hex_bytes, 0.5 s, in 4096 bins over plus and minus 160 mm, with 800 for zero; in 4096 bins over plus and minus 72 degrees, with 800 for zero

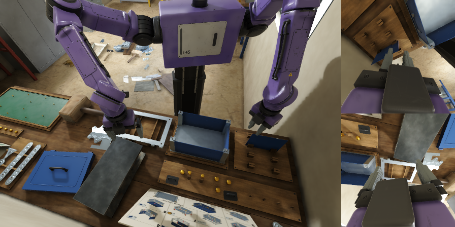R -188 523 316, 0 100 0, -100 0 -8, 94. L 333 587 371, 0 100 -1, -54 0 84, 30. Base. Camera 765, -3 78 62, 100 4 0

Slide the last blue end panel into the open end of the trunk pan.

8008008008008008000006876798D07FD8022F9AF2800800800
